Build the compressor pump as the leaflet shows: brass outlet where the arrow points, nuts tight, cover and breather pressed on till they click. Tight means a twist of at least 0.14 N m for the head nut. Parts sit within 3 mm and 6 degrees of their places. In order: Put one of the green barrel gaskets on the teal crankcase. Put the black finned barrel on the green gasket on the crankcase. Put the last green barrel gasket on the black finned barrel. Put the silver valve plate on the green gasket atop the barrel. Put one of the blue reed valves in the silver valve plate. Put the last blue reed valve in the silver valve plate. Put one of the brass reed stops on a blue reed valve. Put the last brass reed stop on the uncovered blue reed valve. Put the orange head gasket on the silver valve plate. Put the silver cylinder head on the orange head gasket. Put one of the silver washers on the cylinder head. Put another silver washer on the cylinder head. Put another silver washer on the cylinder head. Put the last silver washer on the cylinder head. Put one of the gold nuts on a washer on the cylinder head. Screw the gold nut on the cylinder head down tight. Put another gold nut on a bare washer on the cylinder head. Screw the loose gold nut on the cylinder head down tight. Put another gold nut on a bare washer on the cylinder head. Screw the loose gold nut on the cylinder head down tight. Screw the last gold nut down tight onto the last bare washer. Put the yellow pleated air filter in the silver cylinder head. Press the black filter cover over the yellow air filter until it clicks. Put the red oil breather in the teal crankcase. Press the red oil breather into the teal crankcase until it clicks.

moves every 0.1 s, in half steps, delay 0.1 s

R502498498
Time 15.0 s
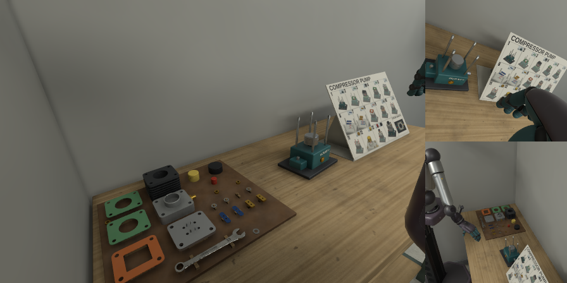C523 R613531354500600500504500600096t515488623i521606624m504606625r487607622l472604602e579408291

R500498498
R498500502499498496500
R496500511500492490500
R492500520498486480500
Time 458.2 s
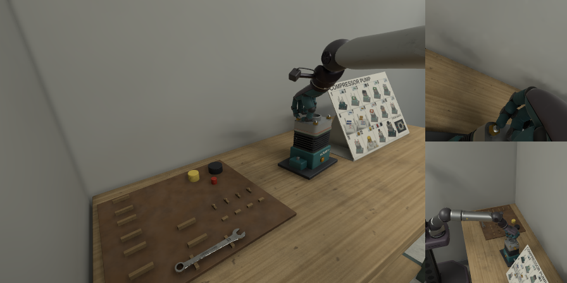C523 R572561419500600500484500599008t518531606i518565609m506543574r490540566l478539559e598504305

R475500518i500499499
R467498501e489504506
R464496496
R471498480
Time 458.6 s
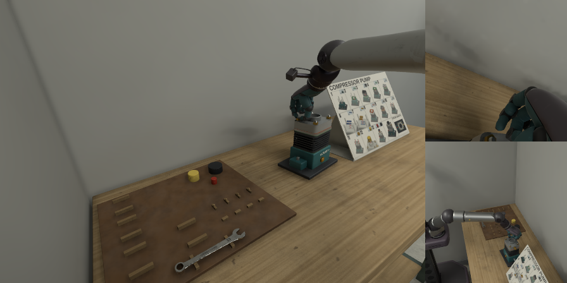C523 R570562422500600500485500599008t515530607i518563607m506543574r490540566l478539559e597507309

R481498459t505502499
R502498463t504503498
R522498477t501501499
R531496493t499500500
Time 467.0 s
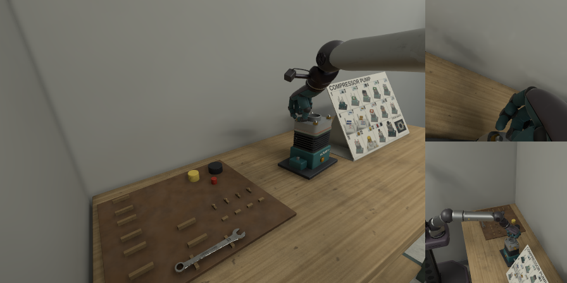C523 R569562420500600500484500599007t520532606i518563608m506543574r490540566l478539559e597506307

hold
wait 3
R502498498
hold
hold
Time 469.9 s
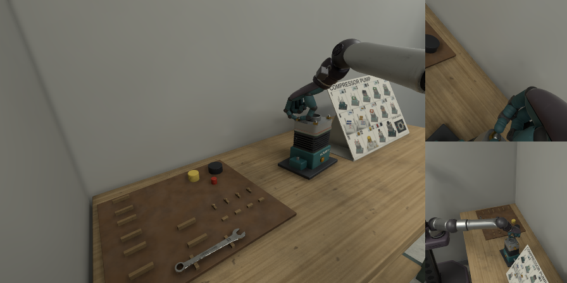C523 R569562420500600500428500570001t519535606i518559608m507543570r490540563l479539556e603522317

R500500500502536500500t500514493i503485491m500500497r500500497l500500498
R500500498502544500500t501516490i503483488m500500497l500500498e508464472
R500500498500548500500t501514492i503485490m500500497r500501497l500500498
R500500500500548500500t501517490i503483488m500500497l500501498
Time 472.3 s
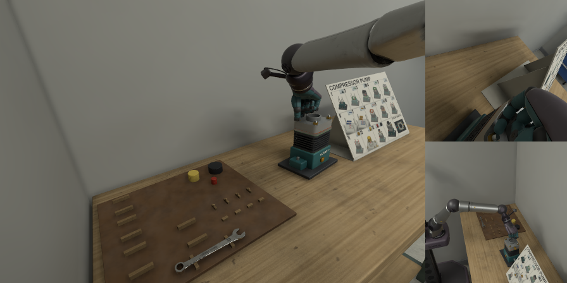C523 R570561420500600501566500575001t515534607i518557608m507545563r490543556l478542551e574499310

R500502498500530500500
R498502498500530498500t508526481i505478483
R498502498500524498500
hold
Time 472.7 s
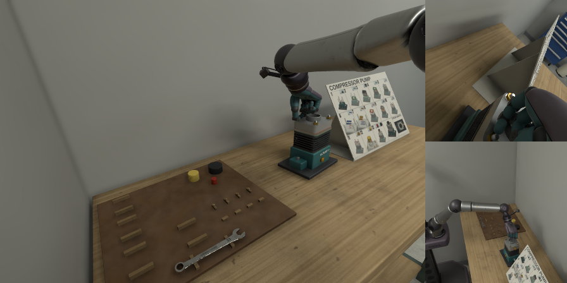C523 R570561419500600501578499562001t515534607i519557608m507545563r490543556l478542551e571502313

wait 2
Rt507521487i503483488
Rt503508496i501493496
Rt500499500i500501500
Rt500497500i500503500
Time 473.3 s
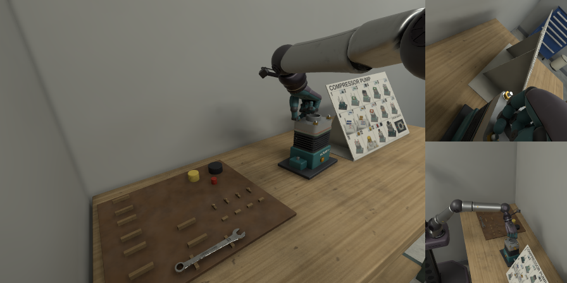C523 R570561419501600501581499559002t515534607i519557608m507545563r490543556l478542551e569503314

Rt500494501i499505500
hold
Rt501498500i500503500m500500502r500499502l500499501
Rt502501499i500502500m500499506r500497503l500500503
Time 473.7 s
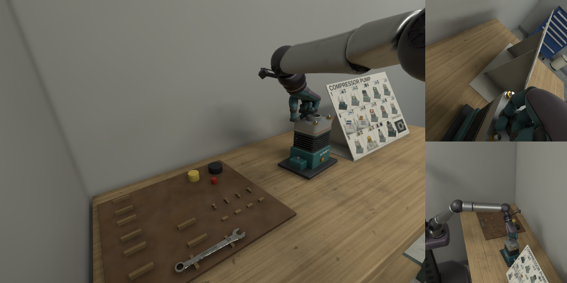C523 R569562420501600500581499559010t515528608i518562608m507545563r490543556l478542551e569503314

Rt502502499r500498505l500499504
Rm500500506l501498506
Rm500500506r500500503
Rr500500502l500500502
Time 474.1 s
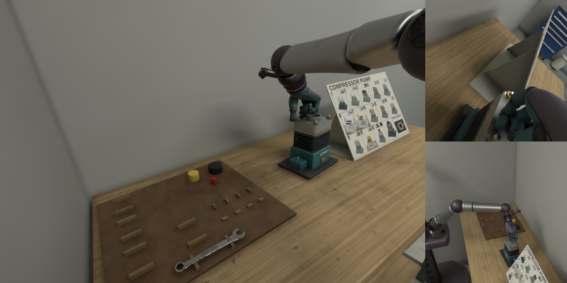C523 R569562420501600500580499559008t517530607i518563608m507544571r490540561l478540557e569503314

Rr500500502l500500502
Rr500500502
Rr500500502
Rr500500502
Rr500500502
R500498498500484502500l501499500
R502498498500456502500
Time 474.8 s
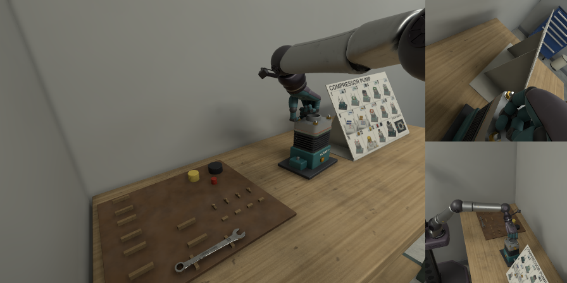C523 R569562419501600500580499559008t517530607i518563608m507544574r490540565l478540559e569503314

R502498498500430502500
R503496497500414502500
R500496500500408502500e581492470
R500498502500408500500
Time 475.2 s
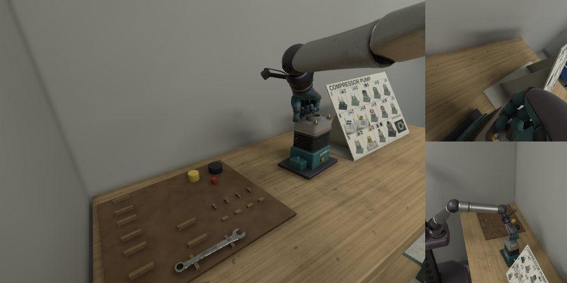C523 R569562419500600500557500582008t517530607i518563608m507544574r490540566l479539559e576499309

R500498502500408500500
R500498500500408502500
R500498500500424502500
R502496500502452502500
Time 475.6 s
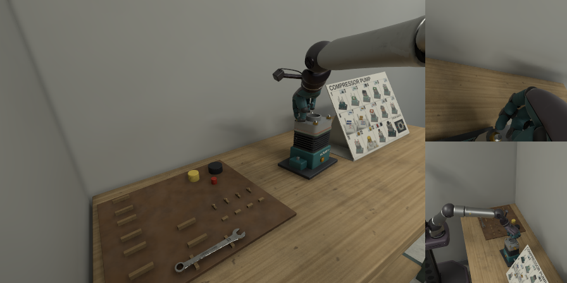C523 R569562420500600499507501600008t517530607i518563608m507544574r490540566l479539559e590502307

hold
hold
hold
hold
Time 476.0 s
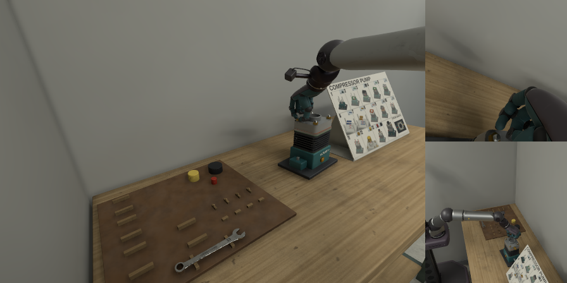C523 R569562420500600500486500599008t517530607i518563608m507544574r490540566l479539559e596505307

Rt500505500i500495500
hold
Ri500495500
Rt500498500i500495500
Ri500495500
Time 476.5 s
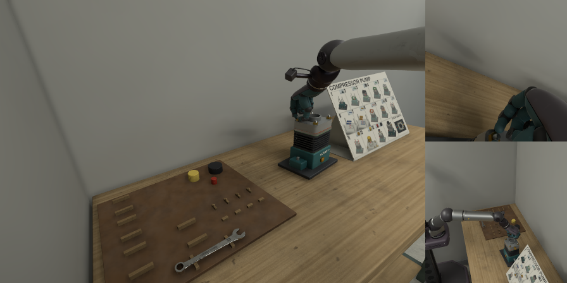C523 R569561420500600500486500599002t517534607i518558608m507544574r490540566l479539559e596505307

Rt501502498i501497498r500500499
R499500496500504500500t501505497i501495497m500500499l500501499
R499500494500514502500t501506498i501495497m500500498r500501498l500501498e495492497
R499500494500524502500t500506498i501494497m500500497r500501498
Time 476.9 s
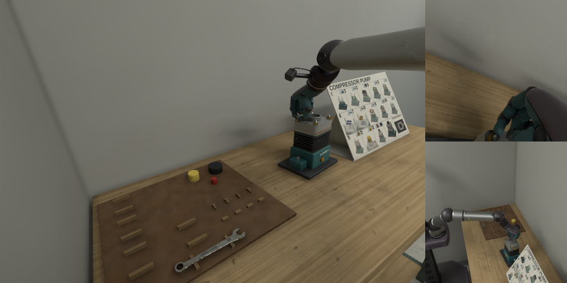C523 R569562420500600500486500599002t518533606i519557608m507544574r490540565l479539559e596505307

R499502494500530500500i501493496r500501498l500500498
R499502496500532500500t501506497i501492496m500500498
R501502496500532498500t502507497i502491495r500500498
R501502496500532500500
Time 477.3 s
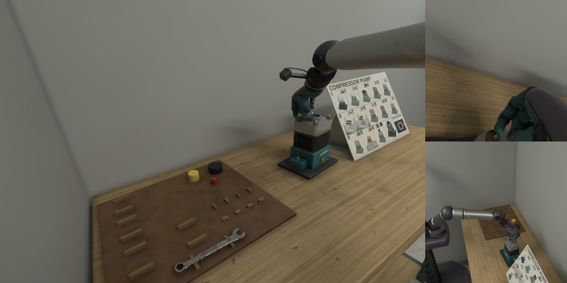C523 R569562420499600500501500600002t516534606i518558608m507544571r490541563l479540557e593502306

R501502496500532500500t502508496i502490494m500500499l500500499
R499502496500532500500
R499502496500532500500t503509495i502488493
R499502496500532498500
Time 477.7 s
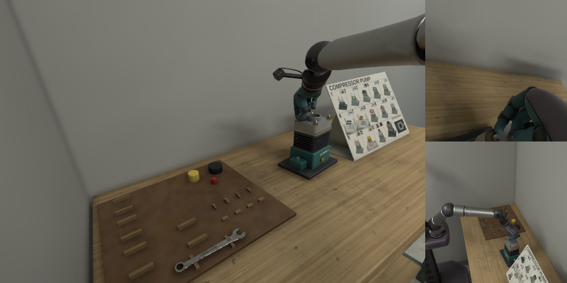C523 R569561420499600500519500598002t516534606i518558609m507544569r491541561l478540556e587499306

R499502496500532498500t504511495m500500499r499500499
R499502496500532500500i503487492l500501499
R499502496500532500500e475502510
R497502497500532500500t504513493i503486491m500500499r500501499
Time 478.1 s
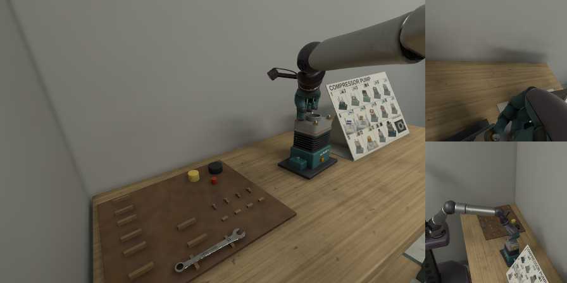C523 R570561420499600500537500593002t515534606i518558609m507544568r490541561l478540555e582498307

R497502497500532500500
R497502497500528500500t504514493i503485491
hold
Rt505515492i503484490m500500499r500500499l501500499
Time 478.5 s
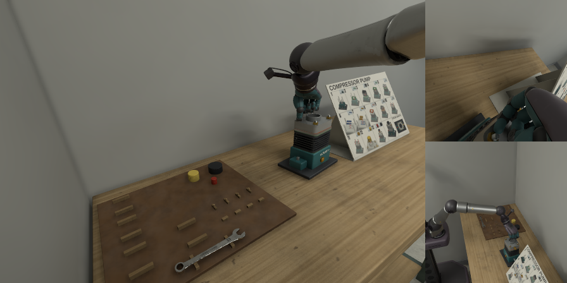C523 R570561419499600500553500585002t515534606i519558608m507544568r490542560l478541555e578499308

hold
Rt506516491i503483489
hold
Rt505513493i503486492
Rt501505498i500495498
Rt500499500i500501500
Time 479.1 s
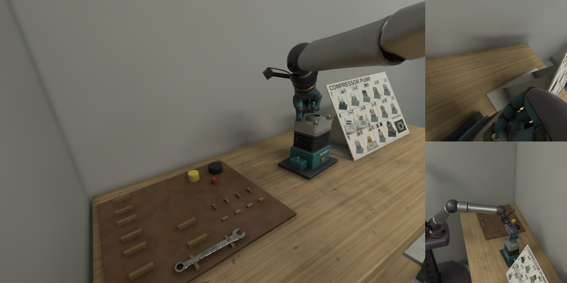C523 R570561419499600500556500583002t515534606i518557608m507544567r490541559l479541554e577499309

Rt500496501i500503500
Rt500495500i500504500
hold
Rt500500499i500502500
Rt500501500i499502500
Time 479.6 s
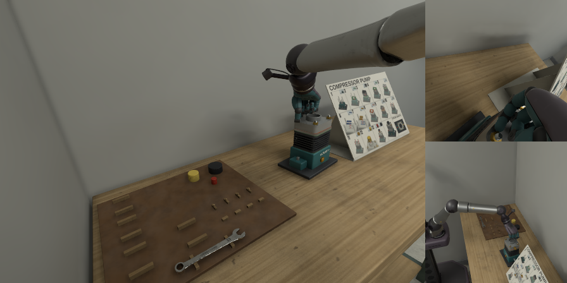C523 R569562420499600500556500583008t515529606i518561608m507544567r490541559l479541554e577499309

Rt501501500m500500504r500499503l500499502
Rt502501500m500500505r500499505l500499504
Rm499500506l500499504
Ri500500499
